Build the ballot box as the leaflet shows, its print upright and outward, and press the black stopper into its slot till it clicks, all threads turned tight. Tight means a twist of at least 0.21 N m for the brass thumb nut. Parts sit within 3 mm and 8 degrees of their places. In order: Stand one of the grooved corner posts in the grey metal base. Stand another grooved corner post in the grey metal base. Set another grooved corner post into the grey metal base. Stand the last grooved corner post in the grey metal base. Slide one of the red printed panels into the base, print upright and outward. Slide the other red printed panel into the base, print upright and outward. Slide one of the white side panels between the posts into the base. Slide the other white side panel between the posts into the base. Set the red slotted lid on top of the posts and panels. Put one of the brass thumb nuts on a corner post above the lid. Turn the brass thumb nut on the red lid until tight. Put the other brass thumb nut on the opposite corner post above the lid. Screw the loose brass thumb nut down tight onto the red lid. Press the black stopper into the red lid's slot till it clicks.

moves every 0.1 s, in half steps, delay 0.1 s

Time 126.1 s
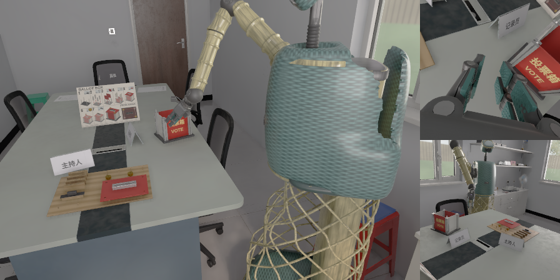C524 R439644631437572530542500591032e522498645

R457510376497472499500e447514456
R455510377497472499503e447514451
R453510378498470501500e447514447
R451510379500470500504e449516446
R450510380499472498500e452516444
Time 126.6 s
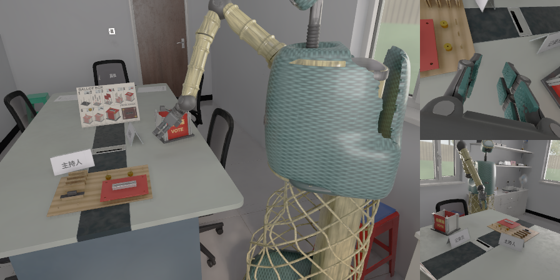C524 R428647602432572514521500598039e510501634

R449508378499472498504e454522447
R447508379498472501500e457534471
R446508381498472501504e456536469
R448514385499472498500e455534454
R446520386499472498503e455546467
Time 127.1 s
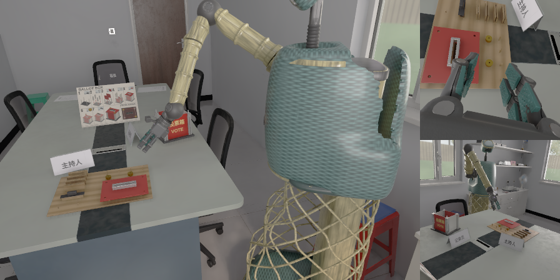C524 R413649570432573497495500600052e497507620

R449538400498476501500e452566478
R456558421498482501500e449576477
R467576450498488501500e454586490
R476580472498492501500e462600522
R484568488e474590532
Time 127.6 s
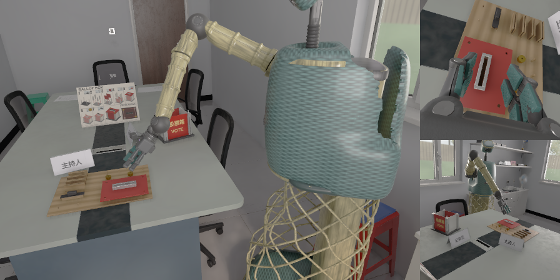C524 R400664545434574484476500597055e482528612

R489548501e484562522
R496526502e492532511
Re497510504
Re499504503
hold
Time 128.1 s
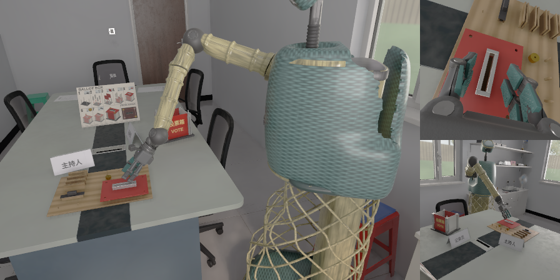C524 R399672545434573482475501597055e480536615

hold
hold
hold
R489512497
R477526494
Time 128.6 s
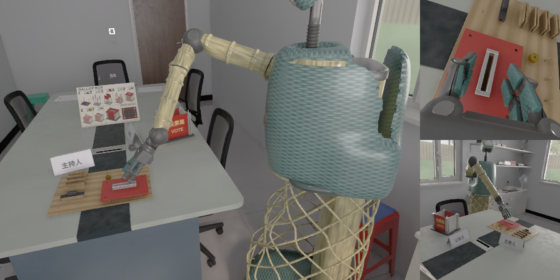C524 R399672545434573482475501597055e480537615

R470534491
R470534491
R477526494
R484520495
R491510496
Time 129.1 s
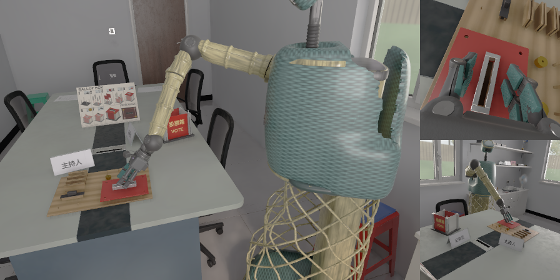C524 R392680543435574482475501597055e476544611

hold
R500500500
R500500500500502500460
R500500500500500500460
R500500500500500500460
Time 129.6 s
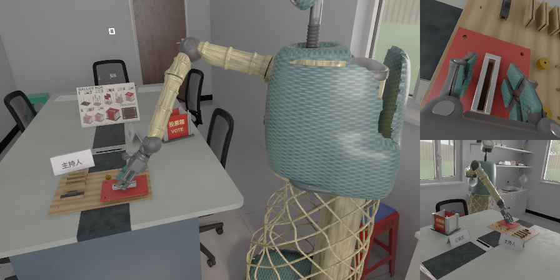C524 R391682543434573483475501597055e476546610

R500502500500500500460
hold
R500502500
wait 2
R500482500
R500458500
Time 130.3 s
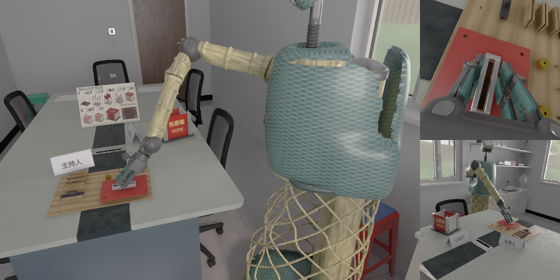C524 R391681543434573483475500597029e476545610

R500428500
R502410499
R502396504500502500500
R503390510500506500500
R506388524500512500500e546394480
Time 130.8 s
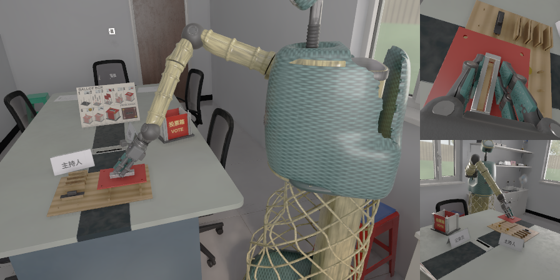C524 R391663543434573483476501597029e481528608

R511392542502520499500e551396477
R516404564502532499500e553402476
R519420583500542500500e551414477
R524444600500550500500e542434482
R527466615502556499500e533452485
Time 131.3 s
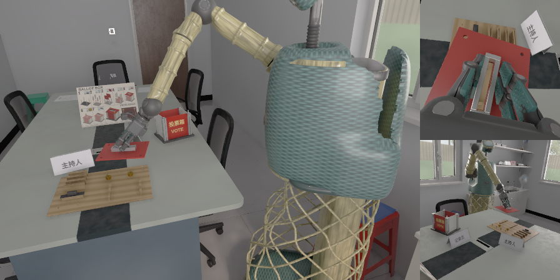C524 R395635559432573501503501600029e496499603

R528484621502560499500e520470491
R529494623502562499500e513482495
R531498622502562499500e508490498
R532500624502562499500e505496504
R532498624500562500500e503502510
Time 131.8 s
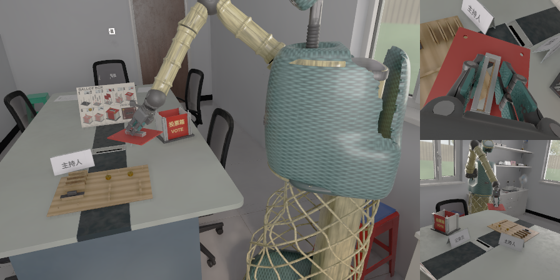C524 R402632587441574533550501587029e500494603

R532500624500562500500e500506518
R532498624502562499500e499512523
R533498621502562499500e496516531
R533500621502562499500e496522536
R534500623500562500500e497524540
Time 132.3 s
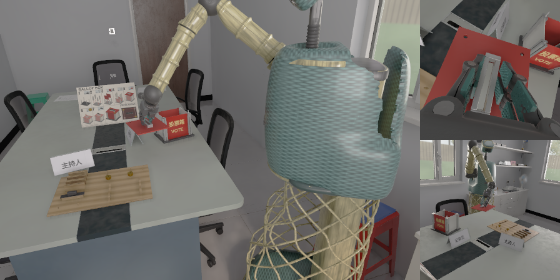C524 R411632620468574559589501546029e501496609

R534500623500562500500e497530545
R533498621503562501500e496532548
R532498619502562499500e495538550
R532500619500562500500e496540552
R532500619500560500500e498544556
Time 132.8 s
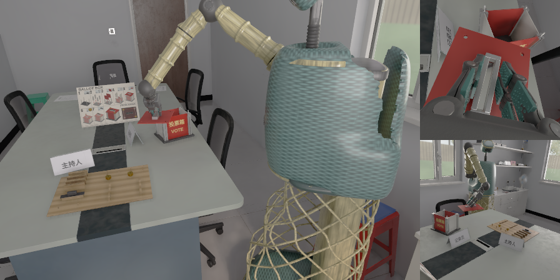C524 R420632652505574567600501491029e500503621

R533500618503560501500e498548556
R533498618503560501500e497552554
R532498615502560499500e498558556
R531498613500558500500e499564557
R529500609501556502500e499568553
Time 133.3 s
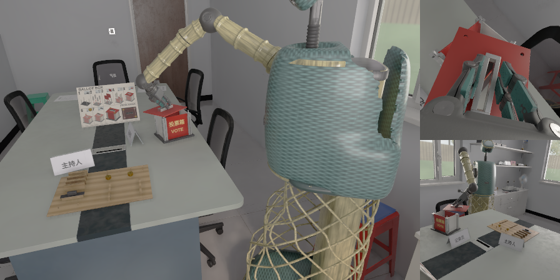C524 R430632687544574551575501434029e500521640

R525504593503548501500e496566543
R520510571502536499500
R511518537502520499500
R503522510
R501514497
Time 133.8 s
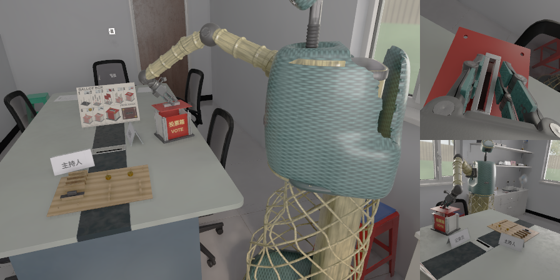C524 R435635706558574533549501413029e499533647

R500502496
hold
hold
hold
hold
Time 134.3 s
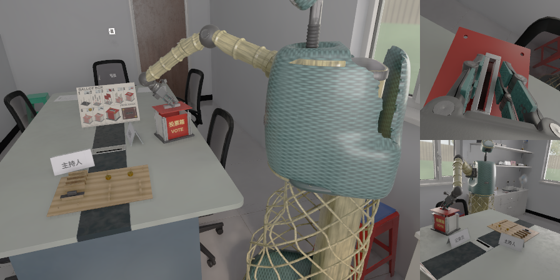C524 R435638706558574534549501413029e498535647

hold
R498496496
hold
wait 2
R503504496
R503510496502500499500
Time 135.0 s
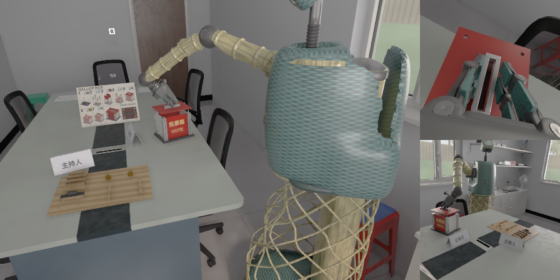C524 R435637706558574534549501413029e498535647

R503514496
R501516497
R501514497
R501512497
R499510498
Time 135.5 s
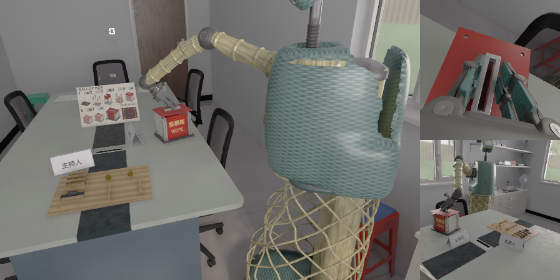C524 R435642705558574534549501413029e497537647

R499510498
R499510498
R501510497
R502506499
hold
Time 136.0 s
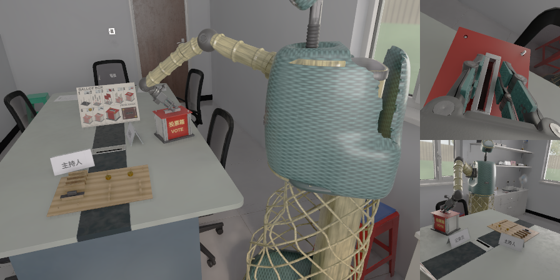C524 R435645705558574534549501413029e496539647

hold
R502502499501500502525
hold
hold
hold
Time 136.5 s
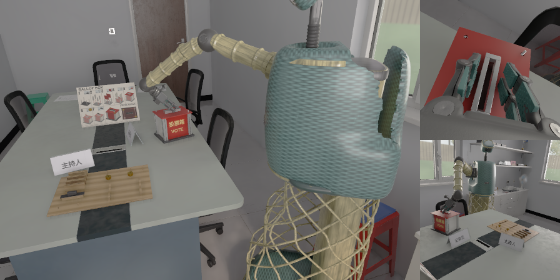C524 R435645705558574534549501413054e496540647

hold
hold
R489482492
R479464482
R475458461499492503500e504468486
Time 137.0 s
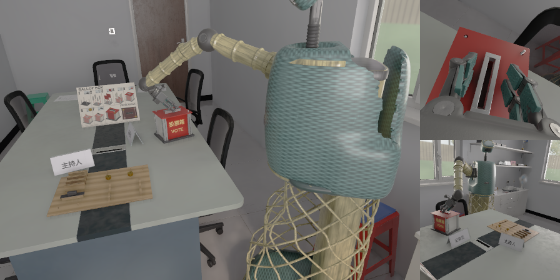C524 R434643704558574534549502413055e496539646

R476468438497486506500
R474490412492478511500
R468514393490472515500
R463528384488470516500e502462478
R463530384485472515500e501472481
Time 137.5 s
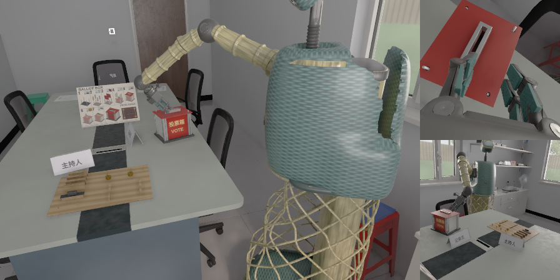C524 R424642680542582540567502425055e497526639

R465530383484472513500e498482483
R465530383484472513500
R465530383483472511500
R465530383483470511500
R465530383483470511500e490502485
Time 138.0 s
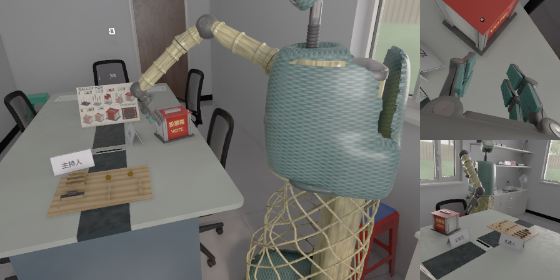C524 R415649652524590537582501443055e495522634

R465530383482470509500
R464532385480472509500
R463532384479472507500e483520484
R465528383480470506500e482526487
R465530383480470506497e479532486
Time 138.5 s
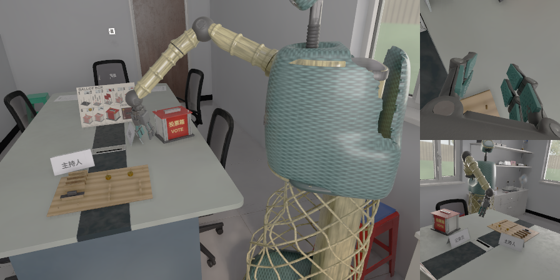C524 R404658617507597525596501471055e490526628

R465530383480470506500e476536485
R463530384480472504500e475540484
R465532383479472502500e472548481
R465534387480472501500e472556481
R470540405482476500500
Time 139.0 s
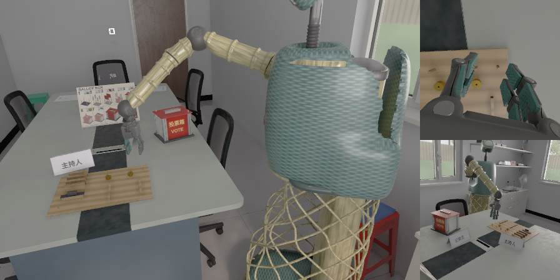C524 R396665589500599510600501494052e484535623

R477546424487480500500
R485546451491488500500
R491540475494494501500
R495524491
hold
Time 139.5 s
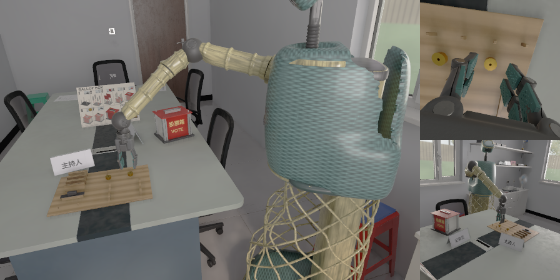C524 R391676574499600501600501507052e478548618

hold
hold
hold
hold
R501500502
R502500504
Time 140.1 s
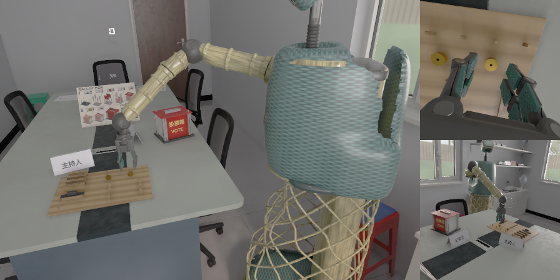C524 R391677574499600501600501507052e478548618

hold
hold
hold
R499516498
R499532498
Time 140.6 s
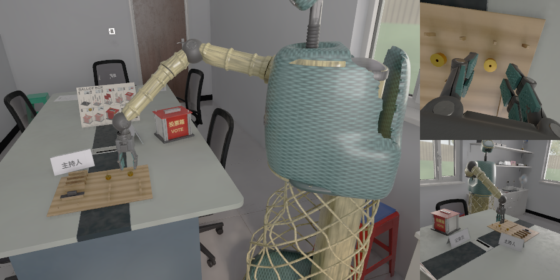C524 R391677575499600501600501507052e478548618

R500540500
R500538500e494532501
R502532499e496526502
R502526499
R500514500
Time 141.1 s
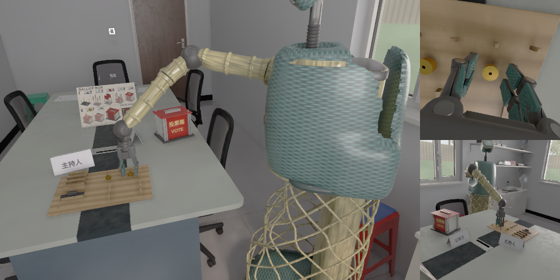C524 R391687575499600501600501507052e476555617

hold
hold
R500498500500500500460
R500500500500500500460
R500500500500500500460
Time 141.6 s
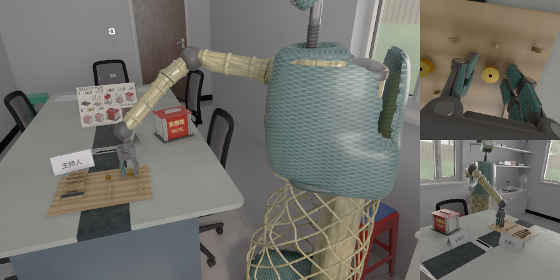C524 R391688575499600501600501507048e476557617

R500500500500500500460
hold
hold
hold
hold
R500478500
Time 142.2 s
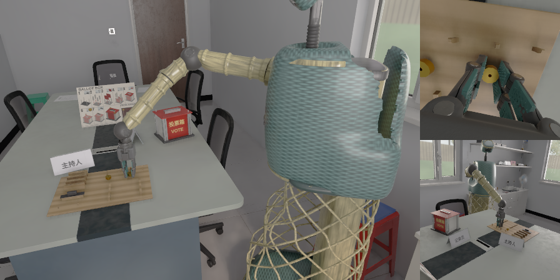C524 R391688575499600501600501507023e476557617

R500454500
R500428500
R504414498
R502398504e523436517
R501392511e527440524
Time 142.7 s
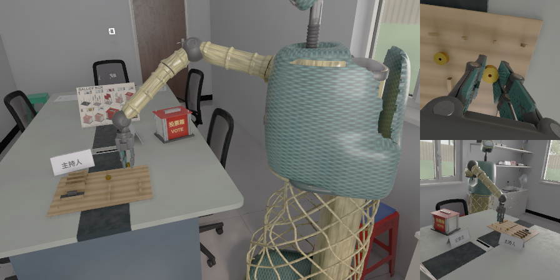C524 R391672575498600501600502507023e478547618

R502392524499496498500e530440527
R505398538499494498500e535444536
R508406557500490500500e539454547
R507418578502488499500e543464554
R510438595501486497500e544478561
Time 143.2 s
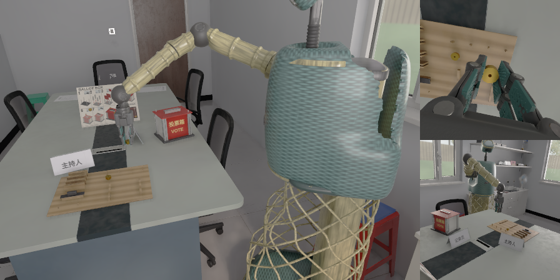C524 R392645585498600501599502513023e488531628

R510456604499486498500e544488565
R513476609500484500500e542500566
R513486613500482500500e541506564
R512494616500482500500e539512561
R513498618502484499500e538518559
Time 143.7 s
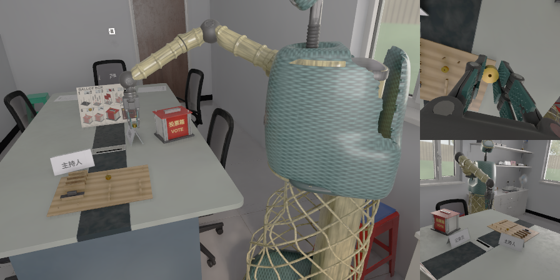C524 R396636614499600500596501528023e499528645

R513500618502484499500
R512498616501482502500
R512500616501482502500
R514500615502482499500e533526546
R512498616502482499500
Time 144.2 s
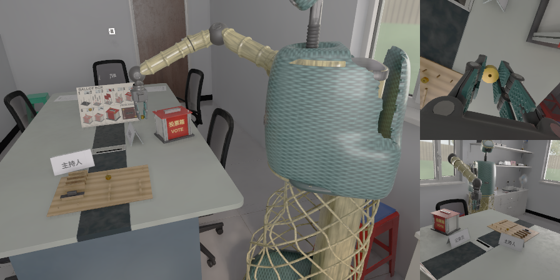C524 R400636646498600500590501543023e510533659

R512500616500484500500
R512498616500484500500
R513498613501482502500e524528532
R514498615503482501500e522528529
R514500615503484501500e518530525
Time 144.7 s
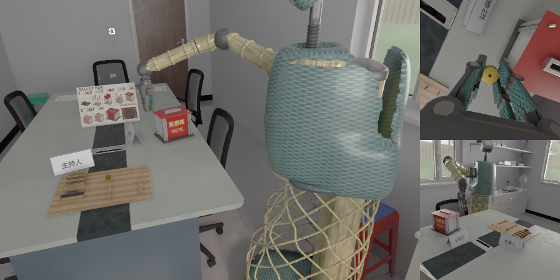C524 R404636681499600500581501558023e519542671

R513498613500484500500
R512500607500484500500
R509506590503486501500
R507518564503490501500
R502522533
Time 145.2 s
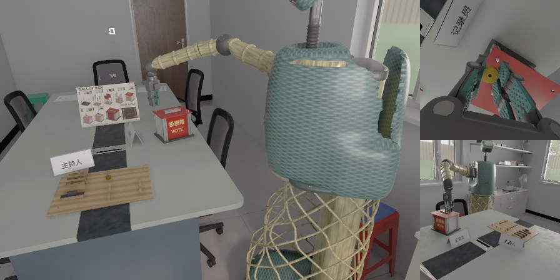C524 R407638707498600500573501569023e520550674

R500524509502498499500
R499514498
hold
hold
hold
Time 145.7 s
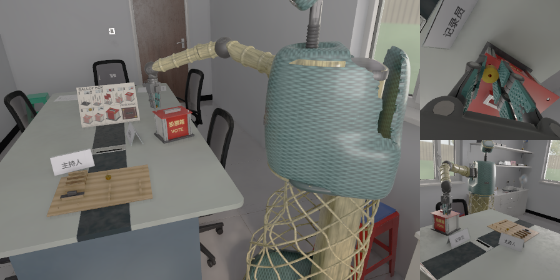C524 R407642708499600501572500569023e519552674

hold
R500498496
hold
hold
R501498497
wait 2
R500506500
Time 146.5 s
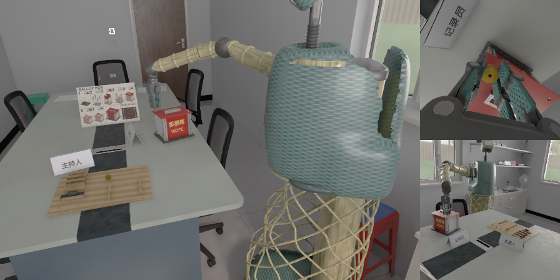C524 R407642708499600501572500569023e519552674

R500512500
R499514498
R501510497
R501510497
R501510497
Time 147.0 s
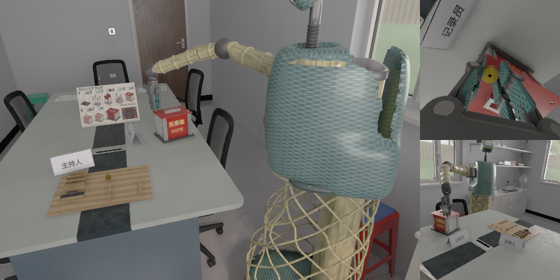C524 R407645708499600501572500569023e518554674

R501510497e503514505
R501508497e503512505
R501506497e500504500
R501500497498500501500
hold
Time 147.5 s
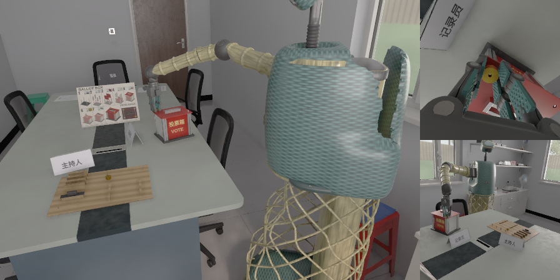C524 R407647708499600501572500569023e518555674

hold
R501500497498544501500
R501500497498588501500
R501500497498606501500e494490494
R501500497498608501500
